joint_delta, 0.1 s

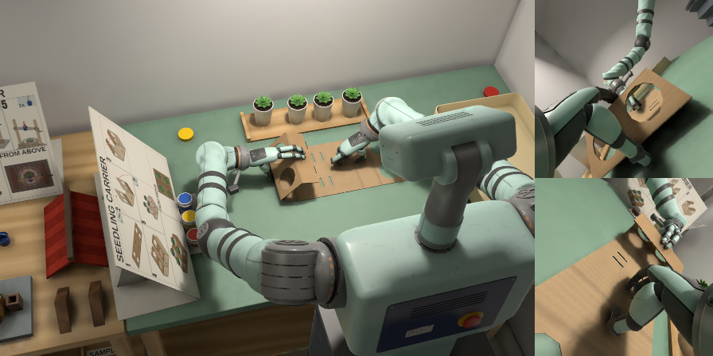R joints 50 24 -39 64 101 -81 -39, 522 -64 1, 0 0 -100, 1 100 0, 23, tips 14 14 90, 13 64 91, 5 37 62. L joints 44 27 -27 49 147 -92 -71, 523 110 44, -1 -64 -77, 1 77 -64, 81, tips 13 15 102, 18 -96 100, 4 -97 102. Torso joints 269. Base. Camera -426 414 1363, 57 -15 -81, -24 -97 1

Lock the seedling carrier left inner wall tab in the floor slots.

R499498497496494502499501t500500501i499503503m500500500 L499504497543448529536500t500490503i500506503m500503501 B500500500
